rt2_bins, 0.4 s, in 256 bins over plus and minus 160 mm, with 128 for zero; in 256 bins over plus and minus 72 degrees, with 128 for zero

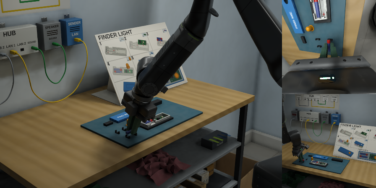R 544 296 36, 32 10 -94, -91 -26 -33, 9. Camera -533 878 602, 82 -47 -34, -50 -87 0

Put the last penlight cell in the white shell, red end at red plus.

0 133 116 142 113 128 172 240
